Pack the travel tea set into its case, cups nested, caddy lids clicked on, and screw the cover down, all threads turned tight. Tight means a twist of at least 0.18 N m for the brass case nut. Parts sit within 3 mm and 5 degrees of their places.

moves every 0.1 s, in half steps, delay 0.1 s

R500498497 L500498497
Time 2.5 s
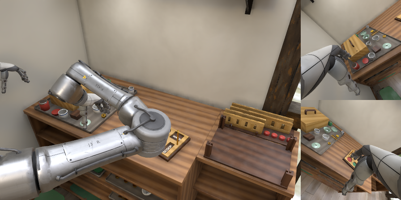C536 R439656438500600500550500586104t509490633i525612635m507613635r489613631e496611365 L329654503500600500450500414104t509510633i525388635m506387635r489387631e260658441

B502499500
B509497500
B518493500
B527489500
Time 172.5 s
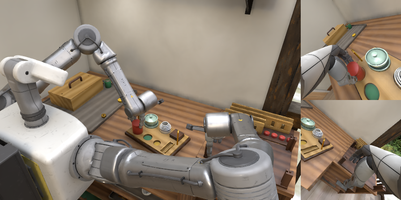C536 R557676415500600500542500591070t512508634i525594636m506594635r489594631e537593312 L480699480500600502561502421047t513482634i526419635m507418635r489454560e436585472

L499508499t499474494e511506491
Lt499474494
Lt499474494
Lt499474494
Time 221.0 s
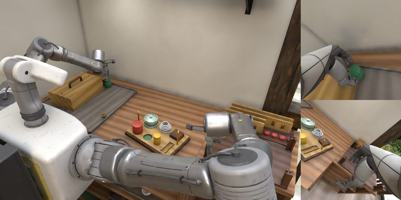C536 R557676415500600500542500591070t512508634i525594636m506594635r489594631e536593312 L423699602504600503515502401055t513486634i526415636m507416636r489454565e365613517

L508506466499500504500r500502504
L502510480
L500512492499500501500
L497516497r500500501
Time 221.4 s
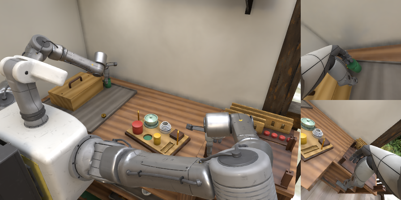C536 R557676415500600500542500591070t512508634i525594636m506594635r489594631e537593312 L425699595500600503515503401053t513484634i525415636m507414635r489456570e364611516

L499520499
L497526497
L497532497
L496534499i501500500
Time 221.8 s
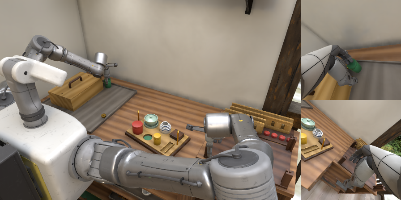C536 R557676414500600500542500591070t512508634i525594636m506594635r489594631e537593312 L425700595500600504515504401053t513484634i525415635m507414635r489456571e365612517

hold
L497522497
L497512497
L496498502
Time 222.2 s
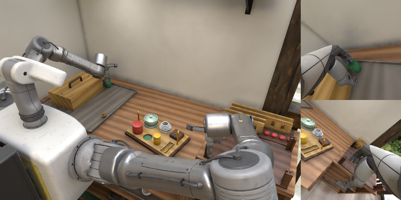C536 R557676414500600500542500591070t512508634i525594636m506594635r489594631e537593312 L425700595500600506516506401053t513484634i525415635m507415634r489456571e365613517

L495486509i501499501m500499502
L492486528e518500501
L490492543
L491506536m500500499
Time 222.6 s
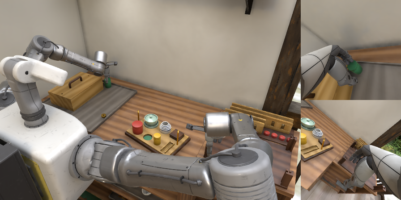C536 R557676415500600500542500591070t512508634i525594636m506594635r489594631e537593312 L424699598499600502515503401054t513484634i526414636m507414636r489456571e366612517

L495520520i499500500
L497524506
L497520500
L496512499
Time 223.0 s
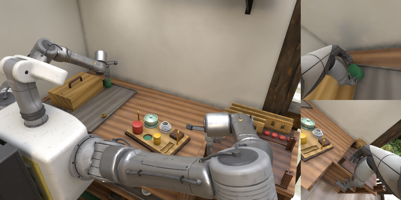C536 R557676415500600500542500591070t512508634i525594636m506594635r489594631e537593312 L424702603500600502515502401054t513484634i525414636m507414635r489456571e369616517

hold
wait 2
Lt501496500i500504500m500503500
Lt501495500i500505500m500505500
Lt501495500i500506500m500505500
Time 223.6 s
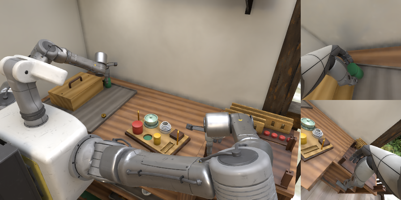C536 R557676415500600500542500591070t512508634i525594636m506594635r489594631e537593312 L423704603500600502515502401052t513484634i525415636m507415635r489456571e369617518

Lt501495500i500506500m500505500
Lt501496500i500506500m500505500
Lt501496500i500506500m500505500
Lt500499500i500502500m500501500
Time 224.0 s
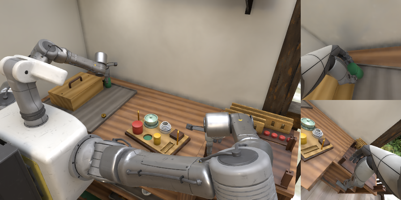C536 R557676415500600500542500591070t512508634i525594636m506594635r489594631e537593312 L423704603500600502515502401040t514479634i525422636m507422635r489456571e369617518

Lt501489498i500506499m500503499r500500499
Lt502479495i499510497m500507497r500500497
Lt503472492i498514496m500511496
L499494499t502474493r500500497
L499486499t502474493i498515496m499513496r500500497
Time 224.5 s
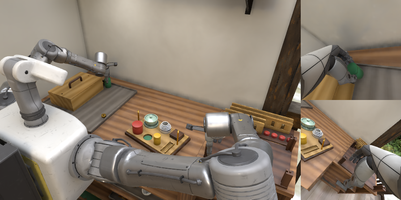C536 R557676415500600500542500591070t512508634i525594636m506594635r489594631e537593312 L423704603500600502515502401037t514476634i526423636m507423635r489456569e369617518

L499480499t502474493r500500497
L497478497t502474493r500500497
L497484497t502473492m500512496r500499497
Lt502473492r500499497
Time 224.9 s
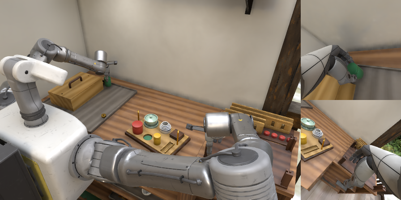C536 R557676415500600500542500591070t512508634i525594636m506594635r489594631e537593312 L424701603500600502515502401037t514476634i526424636m506424635r489456565e368615517

Lt502473493r500499497
L497498500t502474493
Lt502473493r500499498
L497490497t502473492
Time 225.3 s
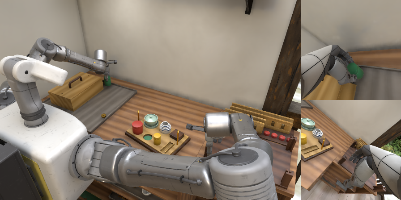C536 R557676415500600500542500591070t512508634i525594636m506594635r489594631e537593312 L423700603500600502515502401037t514477634i526424635m506423635r489455562e368615517

L497478497t502473492r499498499
L501458493t502473492e503476494
L507434481t502473493e498458490
L519426460500502500500t502474493e493448487
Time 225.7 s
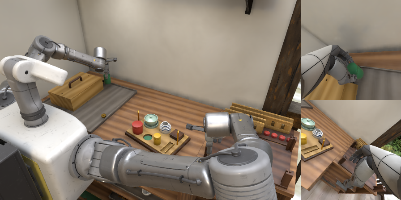C536 R557676415500600500542500591070t512508634i525594636m506594635r489594631e537593312 L424694602500600502515502401037t514476634i526424636m506423635r489453560e368612517

L532436434500506500500t502474493e488448486
L540456414500508500500t502473492e491454486
L546472406499508501500t502473492
L549480403499508501500t502473493
